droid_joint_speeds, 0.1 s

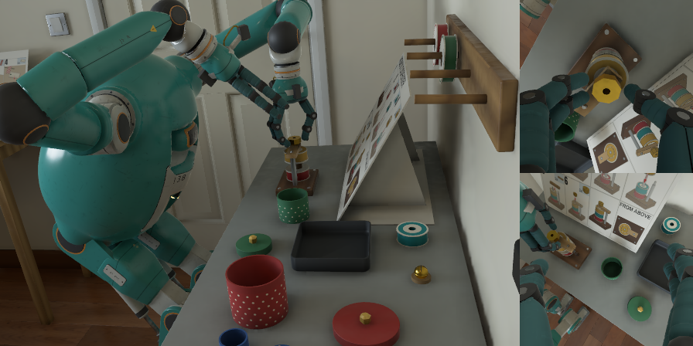R joints 32 112 39 130 115 -65 116, 432 -196 1032, 51 43 -74, 61 -79 -4, 126, tips 0 -75 146, 12 74 147, -12 74 147. L joints 141 48 -88 107 -69 82 129, 436 0 883, 0 -1 -100, 75 67 -1, 38, tips 0 29 146, 12 -27 147, -12 -27 147. Torso joints 313. Base. Camera 735 -1157 1287, -30 88 -38, 95 27 -12

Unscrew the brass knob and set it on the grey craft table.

[0.00, 0.00, 0.00, 0.00, 0.00, 0.00, 0.00, 0.00, 0.000, 0.000, 0.000, 0.000, 0.000, 0.000, 0.000, 0.000, 0.000, -0.17, 0.00, 0.21, -0.02, -0.07, 0.14, -1.92, 0.69, 0.000, 0.000, 0.000, 0.000, 0.000, 0.000, 0.000, 0.000, 0.000, 0.001, 0.000, 0.000, 0.00]
